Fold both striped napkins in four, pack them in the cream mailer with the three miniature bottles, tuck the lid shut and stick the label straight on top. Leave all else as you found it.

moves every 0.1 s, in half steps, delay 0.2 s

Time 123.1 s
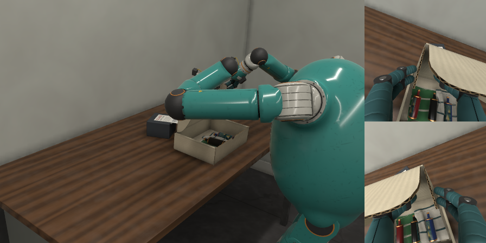C522 R548617642440571536569522569035t500474646i512525647m488528647e638609662 L514617596449571549549477584035t500526645i512475646m488471647e499591508

R586518519448502485500i500505500m500503500e603504497 L528500433479492454500m500497500e492486461
R601538532430512480500m500505500e618518483 L527514420474478437500e492482447
R607548540422518477500i500502500m500504500e614528471 L526522413472470428500i500498500m500497500e493498439
R606554541419520477500m500503500e598536464 L522530412470468424500
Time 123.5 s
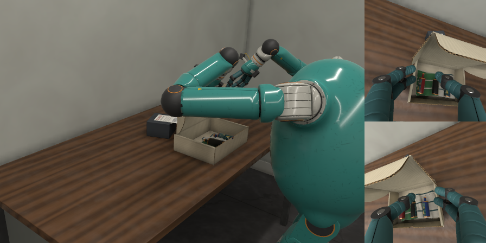C522 R565619644445583511568537564040t500470646i512529647m488526647e660609661 L521615583470586541544475586041t500530645i512471647m488472646e497587499

R589548543420522478500e565534467 L509526427475468423500
R563538545423522479500e528528480 L491522449483468423500
R510520546426520481500e476512503 L457514486499466425500
R456500546428520484500e434490526 L424508521514466430500
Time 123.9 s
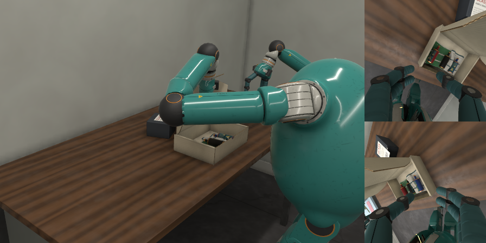C522 R587629652456583466582552524043t500469646i512530647m488530647e675617654 L525621565517596522508477597043t500531645i512470647m488470646e497595484

R413482548435520486500e397484533 L402500547527464435500
R393474550440520488500e370492525 L391500559531462436500
R388470547442520491500 L391498562532464440500
R396472541448520491500 L401498558529466446500
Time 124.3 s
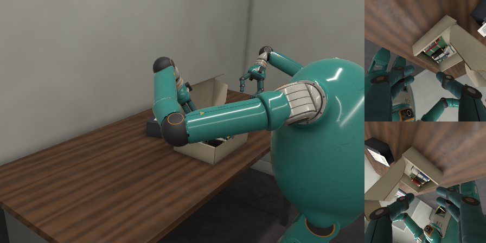C522 R575627661457560433588545484043t500469646i512530647m488530647e654615660 L509622571556571543469470590043t500531645i512470647m488470646e500606480

R424482530461514493500 L429502544521474458500
R450488519475510496500 L456500529514484474500
R476494509487506498500 L480498516508492488500
R494500503 L494500505503496497500
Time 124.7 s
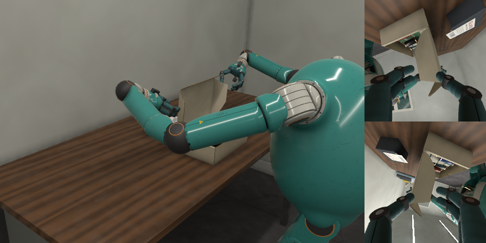C522 R555621669452536420587529460043t500469646i512530647m488530647e632611660 L490621583565538566440472575043t500531645i512470647m488470646e501613490

hold
R500502500
hold
L500500500
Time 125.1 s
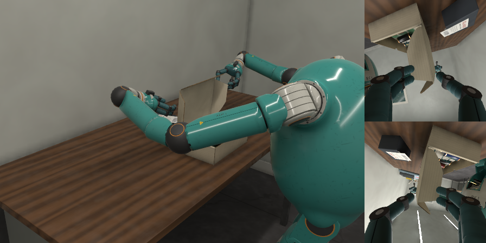C522 R553621669450534420586528458043t500469646i512530647m488530647e631610660 L488621584564534569437472572043t500531645i512470647m488470646e502613490

R500500500 L503500500
R498500491 L510500505
R492500480 L518500511
R486502467 L529500520
R480500458 L536500527
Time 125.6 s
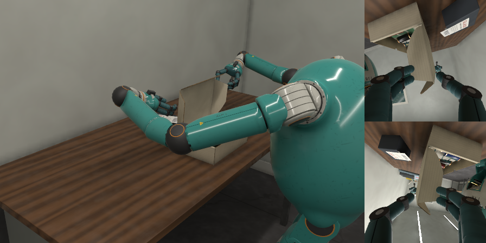C522 R553621667450534420586528458043t500469646i512530647m488530647e632612660 L490621585564534569437472572043t500531645i512470647m488470646e502614490

R478500455 L537500534
R475500455501500501500 L535500535
R475502458 L534500534
R479502460 L533500530
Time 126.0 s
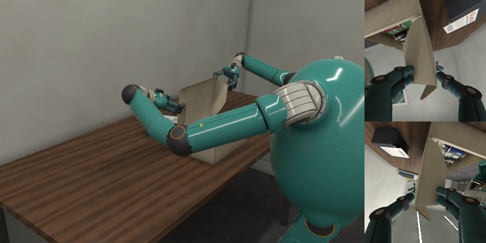C522 R548621658450534420586528458043t500469646i512530647m488530647e633616658 L498621592564534569437472572043t500531645i512470647m488470646e503616492

R492506461503500503500 L535504517504500504500
R506508462505500509500 L538508503507498507500
R523512466507500513500e539536486 L540512485510498510500m500500501
R535514467508500514500 L541516473511500512500
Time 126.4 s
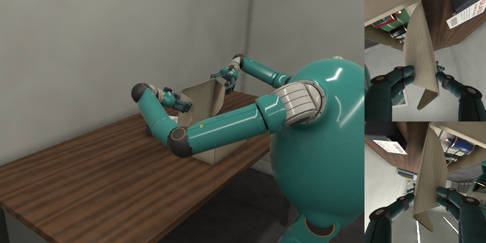C522 R546622649449535421586532459043t500469646i512530647m488530646e636621656 L506622596563534570438468571043t500531645i512470647m488470646e504619491

R538520468511500515500 L541520470512500513500e520534454
R537526469512500516500 L541526470514500515500
R537528472511500517500 L538530473512500516500
R535532473511498517500 L536534475512502516500
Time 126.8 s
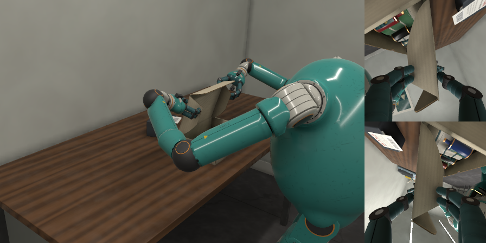C522 R554626643445535424581545462045t500468646i512530647m488530646e648629653 L514626590559534574441455567045t500532645i512470647m488469647e508625480

R534536474512498516500m500499500 L533536477512502516500t500498500
R531538477514498515500 L531538477511502517500
R528540480518496511500t500502499 L526540478505504520500t500497500
R525542483522494504500t500499499i500503500m500501500 L524542478498506521500t500500501i500497500m500499499
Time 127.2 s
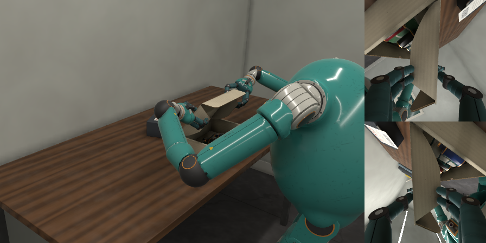C522 R561634637441535427575558468046t500467646i512530647m488531647e659635648 L521633584555535576449442563046t500533646i512470647m488469647e513631471

R523542487527490497500m500502500 L519542482489510524500t500501500m500499499
R520538489527488491500 L515540484485512525500i500497500m500499499
R514530492523490490500m500501500 L510528488485510519500
R509520495514494492500 L506518492488506514500
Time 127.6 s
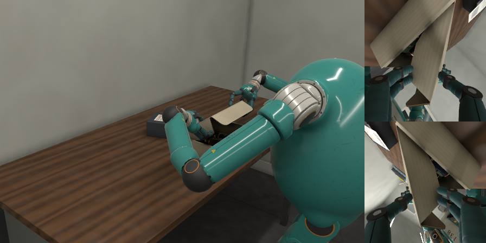C522 R566643634447549431577562485050t500466645i512532647m488533647e664634647 L526643580552549570465438570051t500535646i512468647m488467646e513629468

R504510499507498496500 L503510497
Lt500498499
Lm500501500
hold
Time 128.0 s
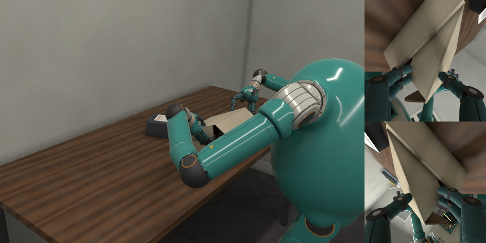C522 R568646634450556434579560492051t500465645i512533647m488534647e665633648 L527645579551556566470440574051t500535645i512467646m488466646e512628468

Rm500498500 Lt500498500
Rt500501501 Lt500498500m500502500
R501500501t500497501i500504500m500501500 L500500500
R507498510m500502500
R515494519t500496500 Lt500498500
R526488534499502499500t500498500m500502500e513492502 Lm500503500
R534484542494504497500t500505500i500496500m500496500
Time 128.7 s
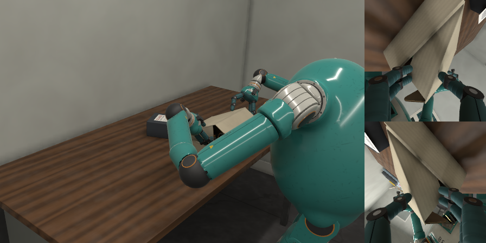C522 R569645635450556434579560491055t500463646i512536647m488535647e666632648 L527645579551556566470440574051t500535645i512467646m488466646e512628468

R531480531482512492500t500505500i500495500m500495500 Lt500497500
R525478512468520486500t500506500i500495500m500495500
R516474494457530480500t500504499
R508472479449536477500t500513497i500491498m500491498
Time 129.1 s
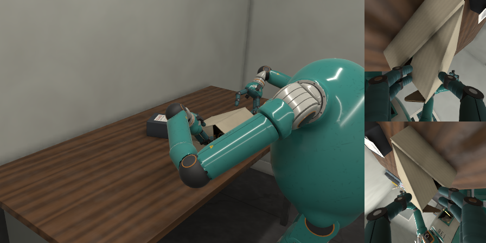C522 R575641642448552432581555480049t500466646i512533647m488533647e671630648 L527645579551556566470440574051t500535646i512467646m488466646e512627468

R507472472444538475500t500501500i500499500m500499500 Lm500503500
R504472469446536477500
R497476462453530478500m500503501 Lm500504500
R488484454461524481500
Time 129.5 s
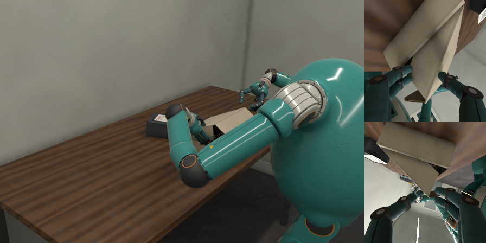C522 R577635638437535431578525442038t500473645i512528646m488528646e680632643 L527645579551555566470440574051t500534646i512467646m488466647e512628468

R475492444472516485500 Lt500497499
R467498438483508488500 L499500499t500501499i500496500m500499500
R468504442492504494500e487516495 L493498493t500502499
R478512455500500500500 L488496484m500498500
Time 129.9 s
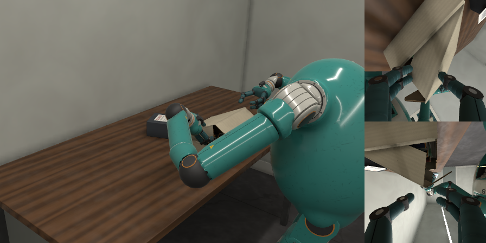C522 R573632626430526433569498427043t500469646i512530647m488530647e682633641 L527645579551556566470440574051t500535646i512467646m488467647e512627468

R491520470507498507500 L477490469t500502500m500498500
R503524483511496512500 L469480458m500498500
R507522490512494510500 L470468459m500498500
R506516495510496507500 L477452472499502501500
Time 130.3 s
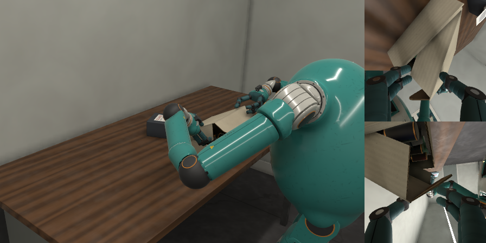C522 R569635618430526434568500427044t500469646i512530647m488530647e681637638 L523643574550556566470440574056t500537645i512464646m488465647e512625463

L486442502497504503500
L493444534497508508500t500496500i500504500m500504500
L497462571494514517500t500495500i500505500m500505500
R500502500 L496480602491520522500i500505500m500505500
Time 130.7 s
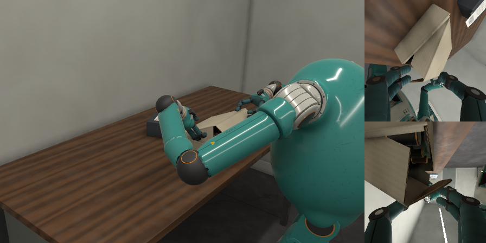C522 R571637617430526434570507429044t500468646i512530647m488530647e682638636 L518633571551557564473440575057t500538645i512463646m488464647e507618466

Rt500501499 L498492622491524525500t500495500i500505500m500505500
L499500629492524529500t500496500i500505500m500505500
L503510628493522534500t500496500i500505500m500505500
Rt500501500 L509518625497522535500t500496500i500505500m500506500
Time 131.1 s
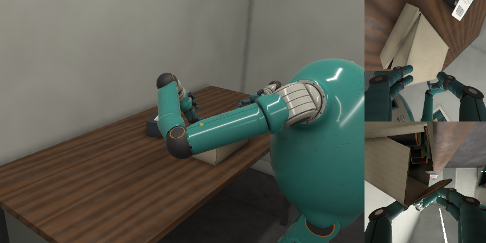C522 R570638617430526434570507429044t500469645i512530647m488530647e682638636 L518629593550570552496442582045t500532645i512469647m488470647e501610497

L516532621503520535500t500496500i500505500m500506500
L524542617508520539500t500496500i500505500m500505500
L527550614513520540500t500496500i500505500m500506500
L527552614514520539500t500496500i500505500m500506500
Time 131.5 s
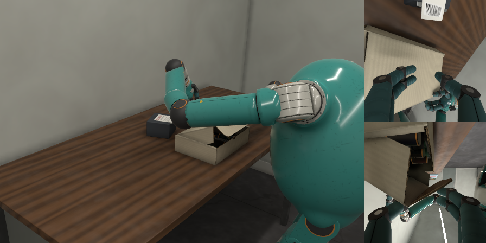C522 R570638617430526434570507429044t500469645i512530647m488530647e682638636 L521635621538582543524446581034t500527645i512475647m488476647e508603525

L525550610513520537500t500496500i500505500m500506500
Rt500502500 L524546600513518534500t500496500i500505500m500506500
L518536576510512526500t500496501i500505500m500506500
L511524550506508519500t500496501i500505500m500506500
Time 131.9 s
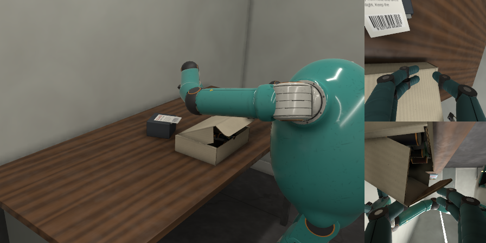C522 R570638617430526434570507429044t500469645i512530647m488530647e682638636 L527645645521587545552451570023t500522645i512481647m488483647e522600546

R500500500 L503512524t500495500i500505500m500506500
L501504507503500503500t500494500i500505500m500506500
Rt500501500 Lt500494500i500505500m500506500
Lt500495500i500505500m500505500
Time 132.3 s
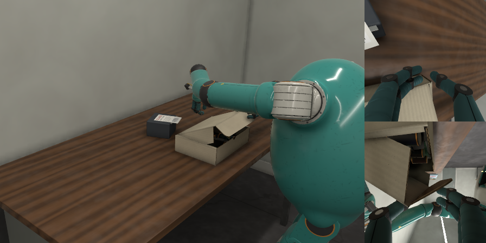C522 R571637617430526434570507429044t500469645i512530647m488530647e682638637 L529650654514587547561455565011t500517646i512487647m488490647e529599552

Lt500494500i500505500
Lt500494500i500505500
Rt500502500i500499500m500499500 Lt500495500i500504500
R500502500501500501500 L501506499t500493497i500506498m500506497
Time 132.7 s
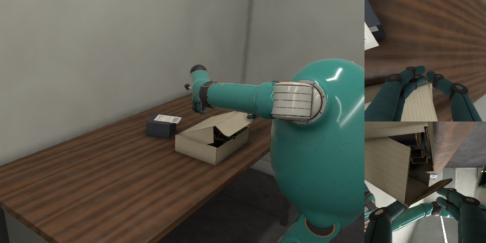C522 R571637617430526434570507429044t500469645i512530647m488530647e682638636 L529650654514587548561454565000t500509646i512493647m488495647e528599552

R500502500504498504500 L501514499t500487493i500511495m500511495
R501504501507498507500 L503526497t500482490i500514493m500515493
R501504501508496509500 L507534496t500483490i500513493m500514493
R500506500511496509500 L510534493t500491495i500507496m500507496
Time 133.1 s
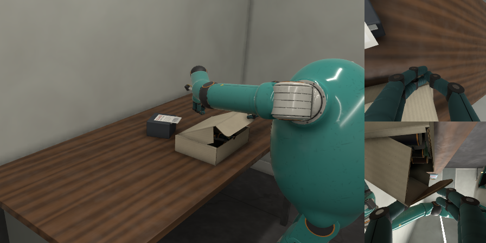C522 R571638617430526434570511430042t500470646i512529647m488529647e682639636 L529652654514587548560454565000t500504644i512498646m488498646e528601551

R499506501511496509500 L510526491t500498499i500502499m500502499
R501506501511496512500 L512516489t500502500i500499500m500499500
R500506503512496513500i500495500m500496500 L512510489t500501500i500499500
R498508504515496513500t500511497i500492498m500492498 L510502493
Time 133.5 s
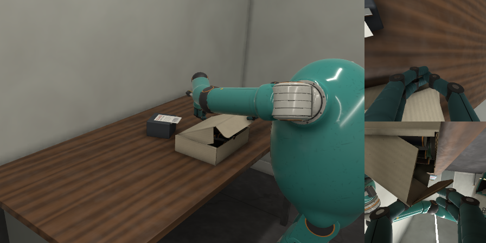C522 R571639617430526434571521433042t500470646i512530647m488529647e682640635 L531658652513587548560454565000t500504644i512497645m488498646e527605549

R497506506516494515500t500521493i500483495m500484495 L507500496
R497506506519494518500t500527489i500478492m500481493 L507502496
R497508506520492519500t500515494i500483495m500489497 L503502497500500500500
R498510507520492519500t500505500i500488498m500495500 Li500501500
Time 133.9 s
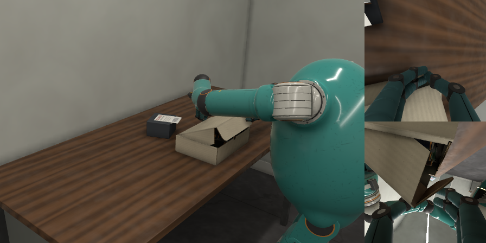C522 R570640618430526434571536439021t500483642i512524645m488518644e681642633 L533659651513586548561454565000t500506644i512496646m488497646e526605548

R495508510522494521500t500498503i500493500m500501502
R494510511523494519500t500499500i500497499m500501500
R491512511522494518500t500501499i500498499m500500499
R491514511519496518500t500500498i500499498m500501499 Lt500499500
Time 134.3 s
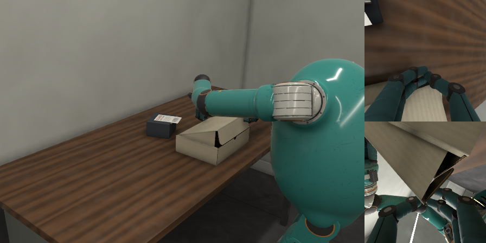C522 R570642618430526433567555451009t500490641i512522646m488510643e679644632 L532659651513586549561454565000t500506644i512497646m488497646e526605548

R494516508516496515500
R495520507514496512500
R497522506510498510500i500493498 L507500499i500501500
R500522506507500507500i500490498
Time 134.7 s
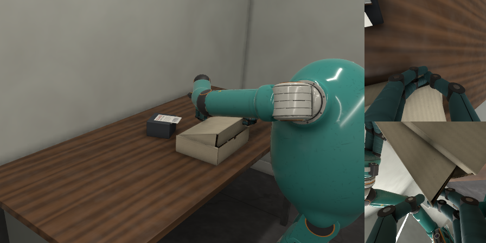C522 R569645619430526433562568462013t500490639i512528646m488511642e678646631 L532659651513586549561454565000t500505645i512497646m488497646e526605548

R501518504i500489498 Lt500498499m500502499
R500514503i500487497
R498510504503502503500i500487497
Ri500487497
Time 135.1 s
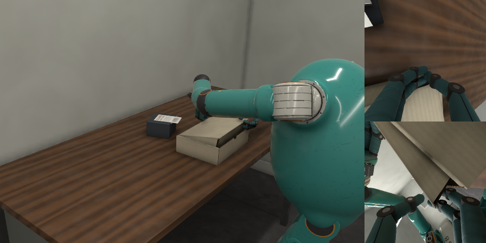C522 R570649619430526433560572465012t500490639i512527646m488511641e679647628 L532659651513586549561454565000t500505644i512497646m488497646e526605548

Ri500487497
Ri500487496
R496500504
Ri500487496
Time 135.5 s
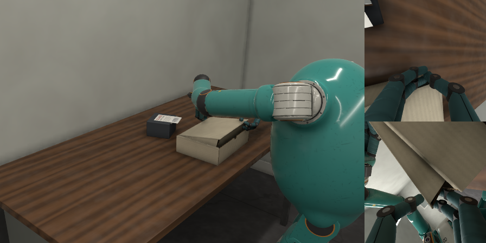C522 R570650619430526433560572465011t500490639i512524645m488511641e679647628 L532659651513586549561454565000t500505644i512497646m488497646e526605548

hold
Rt500496501i500492497m500505500
R497498506499502499500t500486504i500499499m500512503
R498500504495502494500t500484505i500502500m500514504
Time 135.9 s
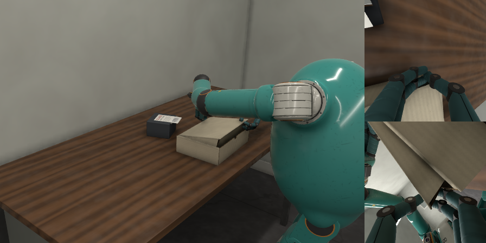C522 R571650619430526433560572465010t500490639i512522644m488512641e679647628 L532659651513586549561454565000t500505644i512497646m488496646e526605548

R501500504489504488500t500486504i500504501m500512504e499500501
R504500502484506482500t500492502i500504501m500508502
R507502499480506481500t500495501i500503501
R508502500480506481500t500497501i500502501m500503501 Lt500499500
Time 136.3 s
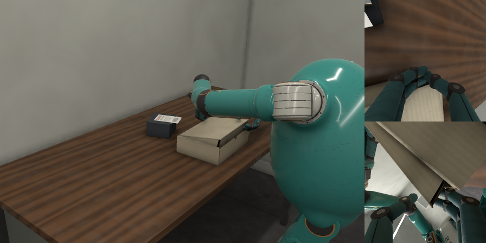C522 R571650619431526433564565460037t500473644i512529645m488526646e679647628 L532659651513586549561454565000t500505644i512497646m488497646e526606548

R509504498480506481500i500502501 L501500501
R509508495481504482500t500496501i500505501m500504501 L497496503
R510514493482504484500i500503500m500503500 L496488504
R510520493484506482500t500496500m500504500 L493478504
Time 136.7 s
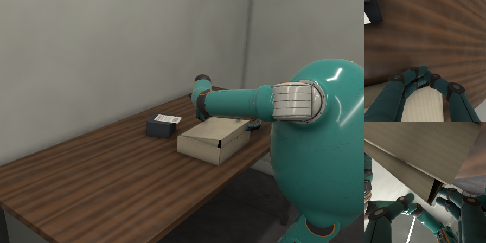C522 R573651618431526432570548448044t500469645i512532646m488530647e681645629 L533659651513587548561454565000t500505645i512497646m488497646e526605548

R507524493484506482500t500498500 L494464503
R506526492485506484500 L497452503
R505526493488506487500 L500446500
R503522497492504491500 L500446497
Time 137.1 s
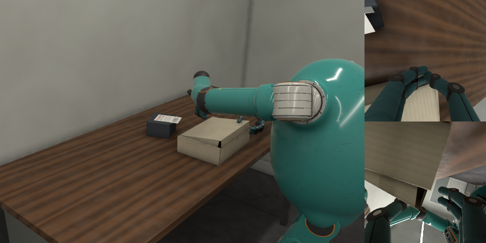C522 R575655617432526432573532440052t500465646i512534646m488534647e684645628 L532653652513586548561454565000t500505645i512497646m488497646e525601548

R501518499 L501458499
R501514499499500499500 L501474501e500494500
R500512500t500502500 L500488500e501502499
R500508500
